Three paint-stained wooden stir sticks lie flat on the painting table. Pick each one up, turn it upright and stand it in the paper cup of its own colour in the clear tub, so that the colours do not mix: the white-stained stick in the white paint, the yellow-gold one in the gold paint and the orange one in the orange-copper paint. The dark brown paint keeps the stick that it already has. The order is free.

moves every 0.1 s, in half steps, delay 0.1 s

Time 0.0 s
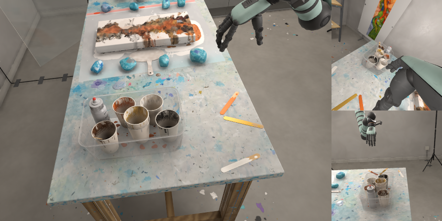C548 R547606412500600500401500489096t515488623i526605624m505606625r484606622l460602603e618610454

hold
Rm500498500
Rm500481499r501490501l500498501
Rm500456485r504458494l505476507
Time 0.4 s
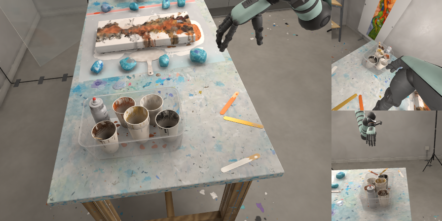C548 R547606412500600500401500489096t515488623i526605624m505606625r484606622l460602603e618610454

Rm500444462r505437467l511447495
Ri500499500m500458456r504448447l512439467
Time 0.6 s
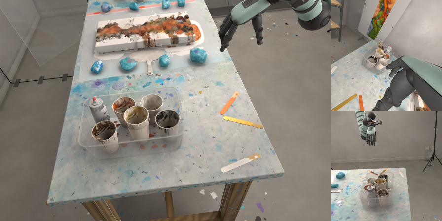C548 R547606412500600500401500489092t515488623i526605624m505585623r485591623l462596606e618610454

Rm500481468r501476456l507460453
Rr500495478l502488465
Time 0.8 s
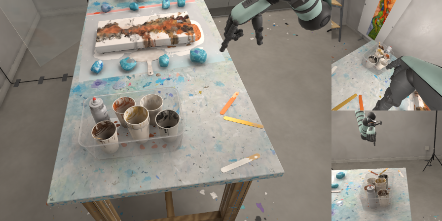C548 R547606412500600500401500489072t515488623i526604625m505545586r489540581l473540587e618610454

Ri500501500m500499493r500499493l499502484
Ri500499501m500500495r500500495l500501494
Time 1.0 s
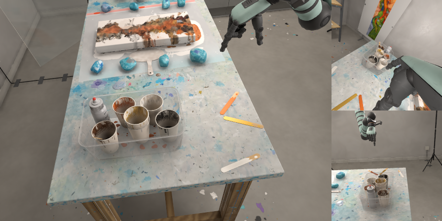C548 R547606412500600500401500489071t515488623i526604625m505544579r489540571l473536566e618610454

R504504508497502500500t500503501i499492501l500500496
R508510519491506498500t500507501i499488501
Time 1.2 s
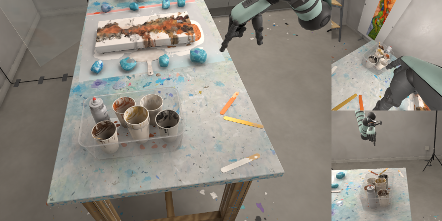C548 R547606412500600500401500489071t515488623i526604625m505544575r489539567l473538561e618610454

R511526534485508496500t500510501i499488500
R513544544478512495500t500511501i499489496
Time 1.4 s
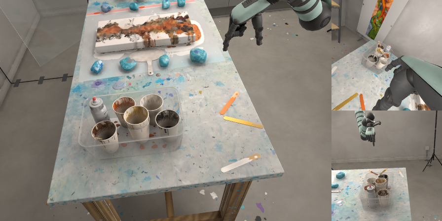C548 R548607414501600497400500491064t515491624i525597626m505544574r489540567l473537560e620611456

R512562549477514494500t500510498i499490491
R511572547474514494500t500511493i499490487
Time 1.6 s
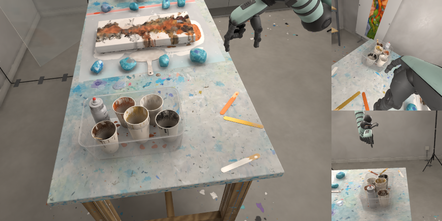C548 R550613420503599487400502497051t515499625i524587624m505544574r489540566l473537559e625615460

R507576542475516495500t500511489i499491488
R508582538477518497500t500510486i499490493
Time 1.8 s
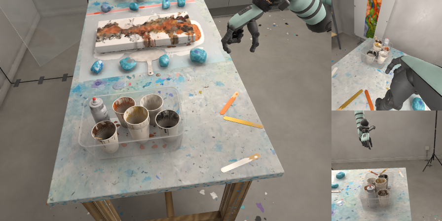C548 R551622425504597477400505501040t515507621i524580615m505544574r489540566l473537559e633620466

R508582532478520498500t500510490i499490497
R512584533483524499500t500510494i499491499
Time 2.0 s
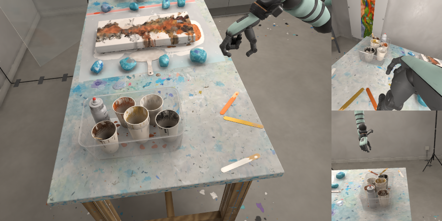C548 R551630428504595468401507508030t515514612i523574610m505544574r489540566l473537559e641623469

R508568525487520500500t500511498
R505544517494514501500t500505499i499493498m500500499r500500499l500500499e530506501
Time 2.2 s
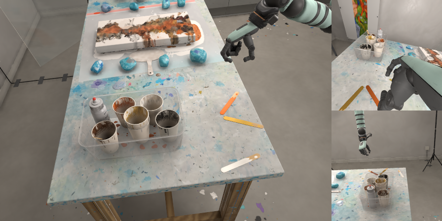C548 R553639431501593462402508516021t515520609i523569610m505544574r489540566l473537559e649625472

R504528511497510500500t500499500i500499500m500499500l500501500e515502494
R507530511500510500500t500501500m500500501e514502496
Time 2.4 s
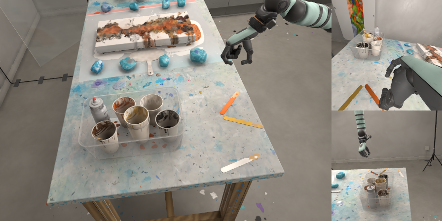C548 R553642432499592460402508520015t515524608i523565609m505544574r489540566l473537559e652626473

R506530512500510500500t500502500m500500501l500500501
R502524507497510500500i500497499m500501500
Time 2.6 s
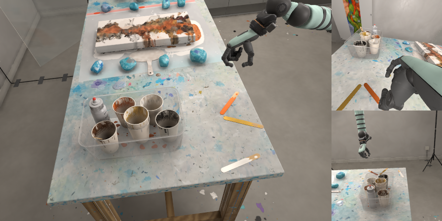C548 R554645433498592460403508523017t515522608i523566609m505543574r489540566l473538559e654626473

R505526507497510500500t501509497i499491496m500500497r500501498l500500498
R505528507497510500500t500501500i500501500m500500499r500500501l500500499
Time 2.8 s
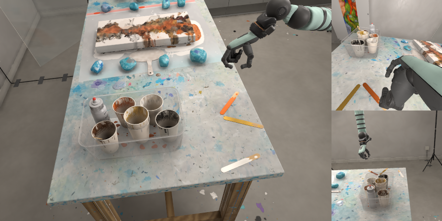C548 R554649434496591459404509528014t515525608i523565609m505544574r489540565l473538560e655627473

R511544506499518502500r500500501
R518566510500528500500m500500502l500500501
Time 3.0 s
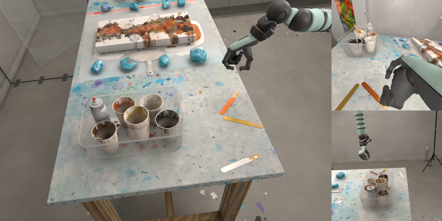C548 R554652434494591458406509532009t516529607i522563608m505544573r489540565l473538558e657627474

R524574509500534500500m500500501
R521570509503536500500
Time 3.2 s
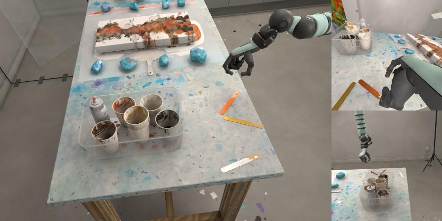C548 R557660435489591459410509543014t515526608i523567609m505543574r489540566l473538559e660627475

R519566505504534501500
R516560500506532502500
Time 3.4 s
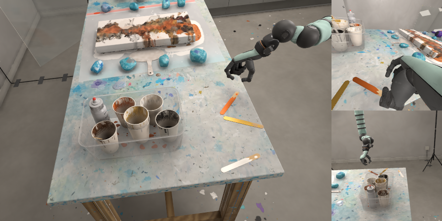C548 R559667436484591462417508555014t515526608i523567609m505543574r489540566l473538559e661627475

R513550503506528499500
R506538499503522500500
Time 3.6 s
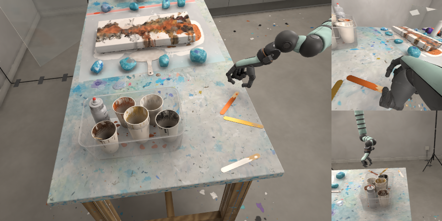C548 R561674437479592466424506564014t515526608i523567609m505543574r489540566l473538559e661627473

R503522500503512500500
hold
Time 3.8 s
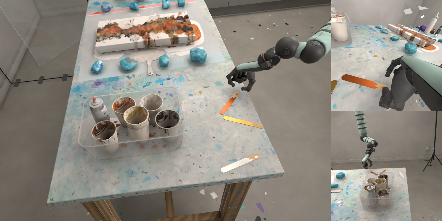C548 R561678437477592468429506570014t515526608i523567609m505543574r489540566l473538559e660627472

hold
hold
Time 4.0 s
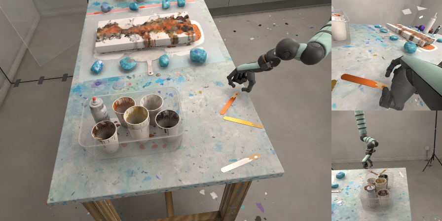C548 R561678437477592469429506570014t515526608i523567609m505543574r489540566l473538559e659627471

R497512500498500499500
R497524500
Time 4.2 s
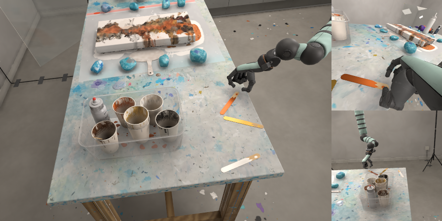C548 R561678437477592469429506570014t515526608i523567609m505543574r489540566l473538559e659627471

R500528500
R501528498t500502500i500499500
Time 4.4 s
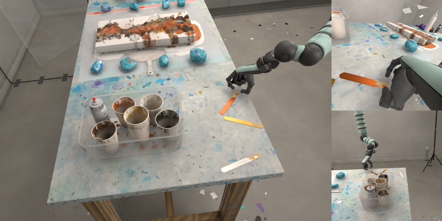C548 R561681437477592468429506570014t515526608i523567609m505543574r489540566l473538559e659627471

R500524500t500505500i499495500
R500520500t500505500
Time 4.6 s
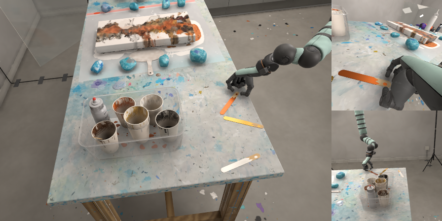C548 R561684437477592468429507570013t515527608i523566609m505543574r489540566l473538559e659627472

R498512499i500495500
R500506500i500495500
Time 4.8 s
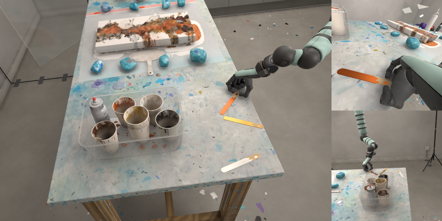C548 R561685437477592468429506570008t516530608i522562609m505543574r489540566l473538559e660627472

hold
Rt500501501i500496501
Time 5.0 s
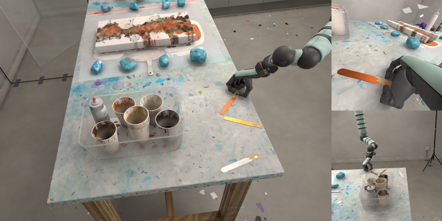C548 R560685437477592468429506570006t516531608i522560609m505543574r489540566l473538559e660627472

Rt500502501i500496501
Rt500501500i500499499
R503506500t501504498i500496497m500500497r500500498l500500498
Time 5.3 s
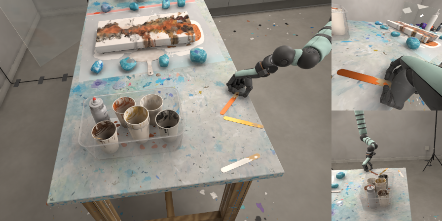C548 R560685437477592468429506570005t516531608i522558610m505543574r489540566l473538559e660627472

Rt501508497i500493495r500500497
R503502500m500500497l500500497
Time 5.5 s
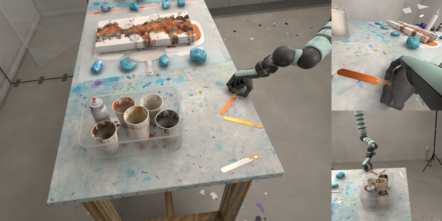C548 R560686437477592468429506570005t516531607i522558609m505544573r489540565l473538558e660627472

R503488500t500509497i499491496m500500497r500500497
R502468501m500500497r500500497l500500498
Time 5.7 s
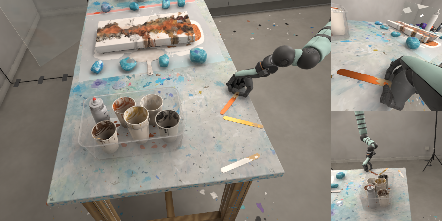C548 R561685437477592468429506570005t516531608i522558609m505544571r489540563l473538557e660627472

R498446499t501506498i499494497m500500497l500500498
R498442499t502504499i500496498m500500497r500500497l500500498
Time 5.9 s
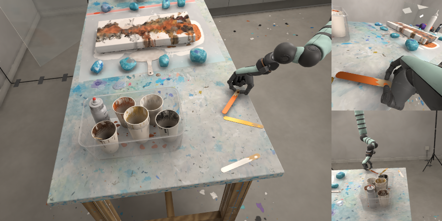C548 R561681437477592468429506570005t515531608i522558610m505544569r489540561l473538556e659627472

R501462498m500500497l500501498
Rt501506498i499495497m500500497r500501497l500501498
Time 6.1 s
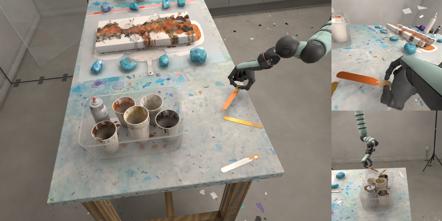C548 R561675437477592468429507570005t515531608i522558610m505544567r489540560l473538554e658627471

Rt501505498i500496498m500500497l500501498
Rt501504498m500501498
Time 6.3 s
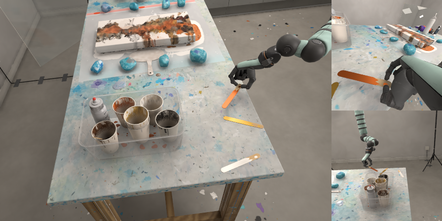C548 R561674437477592468429507570005t515531608i522558610m505544565r488541558l473539553e658627470

Rr500502499l500501499
B503495506
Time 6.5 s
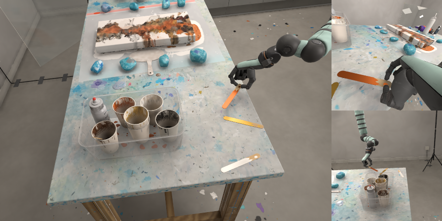C548 R561674437477592468429507570005t515531608i522558610m505544564r488541557l473539552e658627470

B507488517
B513479530
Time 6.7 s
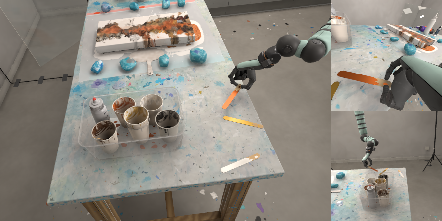C548 R561674436478592468428507569005t516531608i522558610m505545564r488543557l472540552e658627471

B518471541
R496498502 B523463551
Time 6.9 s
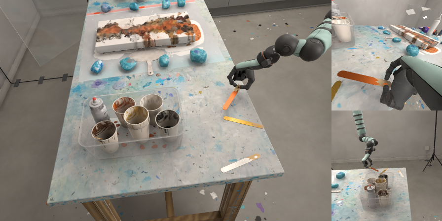C548 R559674436479592467425506565005t516531608i522558610m505545564r488543557l472540552e655627474

B527458559
B530453566
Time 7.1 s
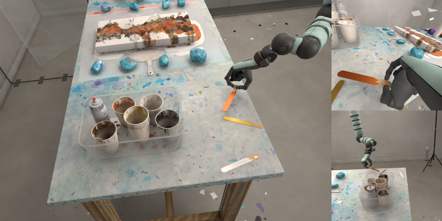C548 R557674435482592466419506559005t516531608i522558610m505545564r488543557l472540552e650627480

R500500500 B533450572
B535448576
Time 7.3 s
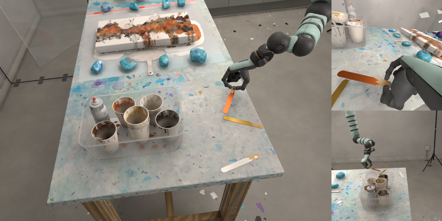C548 R554674433486592464414506550005t516531608i522558610m505545564r488543557l472540552e642627488

B535447576
B534448575
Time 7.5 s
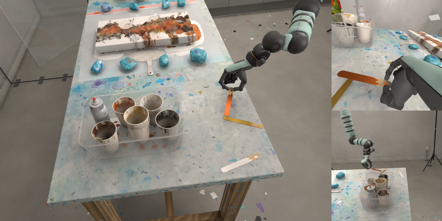C548 R551674431490592462408506540005t516531608i522558610m505545564r488543557l472540552e632627496

B533450573
B531453568
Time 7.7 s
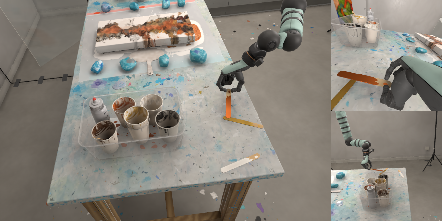C548 R549674429494592462404506529005t516531608i522558610m505545564r488543557l472540552e622627502

B528457561
B524463553
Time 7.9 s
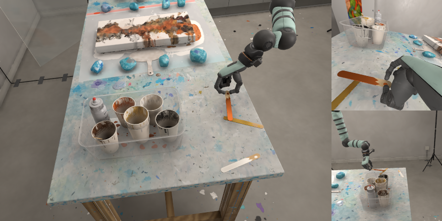C548 R547674427498592461402506519005t516531608i522558610m505545564r488543557l472540552e612627507

B519470543
B514477532
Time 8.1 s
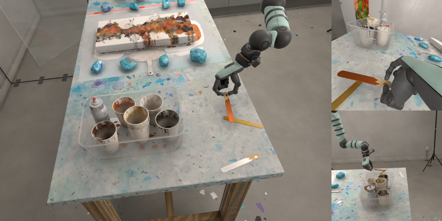C548 R545674425501592461401506511005t516531608i522558610m505545564r488543557l472540552e603627510

B509485521
hold
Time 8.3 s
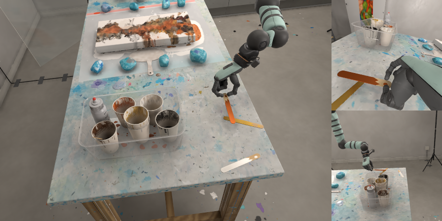C548 R545674424503592461400506507005t516531608i522558610m505545564r488543557l472540552e598627512

hold
hold
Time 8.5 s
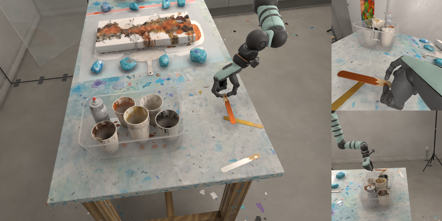C548 R545674423504592461400506506005t516531608i522558610m505545564r488543557l472540552e596627512

hold
hold
R487484497503494505500
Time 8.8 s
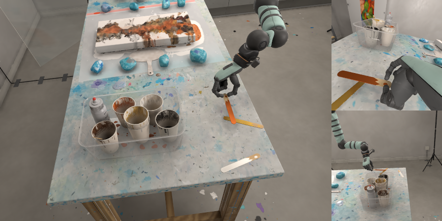C548 R545674423504592461400506506005t516531608i522558610m505545564r488543557l472540552e596627512

R469464493508488509500
R450448488511482514500
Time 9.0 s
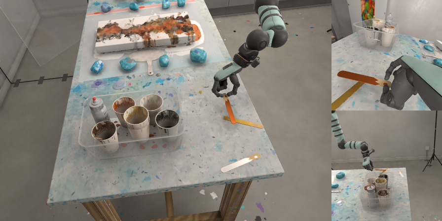C548 R544673423503593462400505504005t516531608i522558610m505545564r488543557l472540552e596627512

R442440486516478518500
R436436487519476521500t501505498
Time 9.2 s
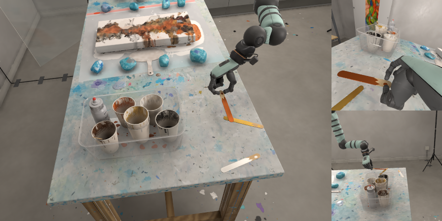C548 R539667422501594466400500498005t516531608i522558610m505545564r488543557l472540552e595626509

R433434484520476519500t501506498i500495498
R430436487520478519500t501507497i499494497l500500499
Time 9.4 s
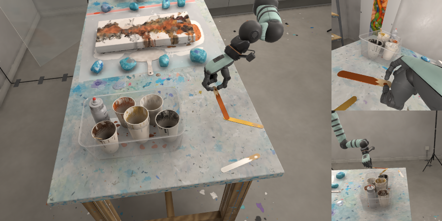C548 R532660421496596473401493488005t516531608i522558610m505545564r488543557l472540552e593625504

R430436484519476518500t501508497i499493496m500500499r500500499
R432438486520476519500i499492495
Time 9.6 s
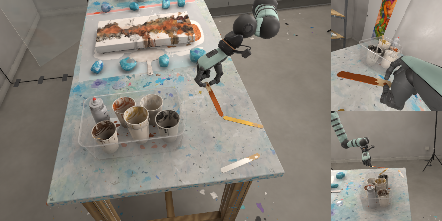C548 R524653419491598480403487479005t515531608i522558610m505545564r488543557l472540552e590623498

R430440484519476521500t502509496
R430442484518476520500i499491495
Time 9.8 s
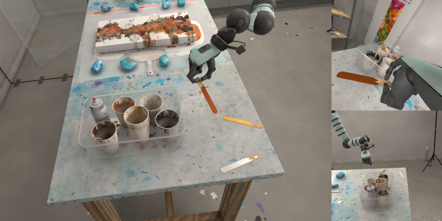C548 R518648418488598484406484471005t515531608i522558610m505545563r488543556l472540551e587621493

R429444486518476520500t502511496i499490495
R430446484519476521500
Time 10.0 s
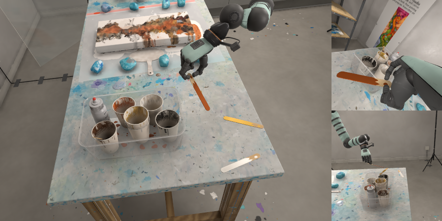C548 R510641417481598490410479461005t515531608i522558610m505545563r488543556l472540551e583619489

R429450486520476519500
R430454487519478521500
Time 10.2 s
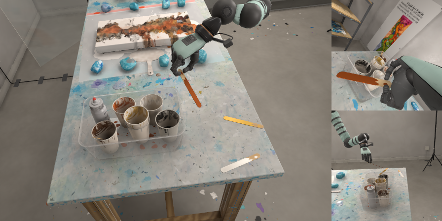C548 R502635415475597495416475452005t515531608i522558610m505545563r488543556l472540551e579617486

R430458487519478521500
R433464487519478521500
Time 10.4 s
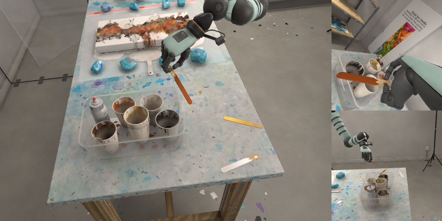C548 R493629414468595500423474442005t515532609i522558610m505545563r488543556l472540551e575614483

R430468487519478521500
R435476488519478521500
